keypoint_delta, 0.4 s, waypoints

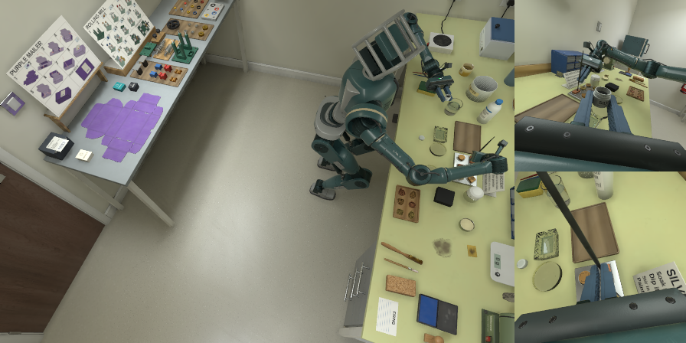R 935 1301 733, 23 72 65, 94 -1 -33, 5. L 827 1209 1004, 11 6 -99, -99 0 -11, 24. Base. Camera 2184, -7 88 47, 100 8 0

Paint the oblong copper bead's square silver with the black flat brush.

R513500494504500500495500503 L500500500524500503476500497 B500500500
